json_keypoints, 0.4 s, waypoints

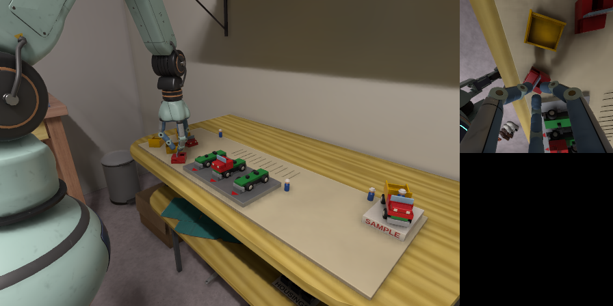R 382 193 65, 0 0 -100, 76 -65 0, 15, tips 0 -16 147, 13 8 147, -13 8 147. Base. Camera -1 -508 384, 59 69 -41, 75 -66 -2
{"arm": {"points": [381.6, 192.7, 184.8, 368.4, 204.7, 64.9, 394.9, 181.9, 64.8], "thumb": [0.0, -15.6, 146.9], "index": [13.5, 7.7, 146.7], "middle": [-13.1, 7.7, 147.0]}, "base": [0.0, 0.0, 0.000]}

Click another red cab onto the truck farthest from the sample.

{"arm": {"points": [380.8, 192.8, 165.5, 367.8, 204.8, 45.5, 394.2, 182.0, 45.5], "thumb": [0.0, -15.8, 147.0], "index": [13.5, 7.6, 146.8], "middle": [-13.1, 7.6, 147.0]}, "base": [-0.1, 0.1, 0.000]}
